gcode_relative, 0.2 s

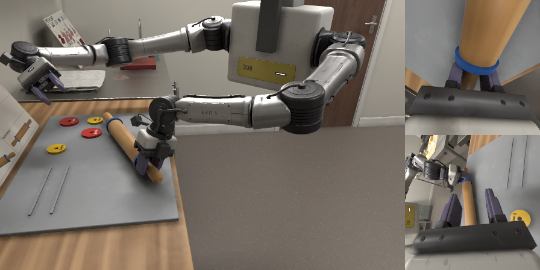R 636 -397 201, 16 91 -38, 72 -38 -59, 44. L 578 -108 34, 27 -19 -94, -88 36 -32, 31. Base. Camera 1122 406 517, -75 -47 -46, -55 84 3

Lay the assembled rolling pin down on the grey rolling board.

T2 G91 G1 X-0.2 Y-0.1 Z-1.1 A0.7 B-0.2 C0.0 S48.3
